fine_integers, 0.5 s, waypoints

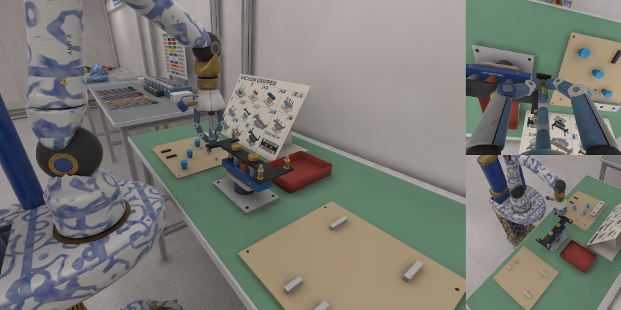R 407 53 998, -1 1 -100, 34 94 1, 8, tips 0 -13 146, 10 6 146, -11 5 146. Base. Camera 92 -544 1269, 49 75 -44, 83 -56 -1
40665,5339,99755,-5409,-30839,-147,776,0,-1261,14576,953,592,14592,-1058,524,14645,0,0,0

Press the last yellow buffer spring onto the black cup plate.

40695,5254,99384,-5440,-30884,33,0,-100,-157,13974,-351,-8,13890,537,-474,13545,47,-19,0
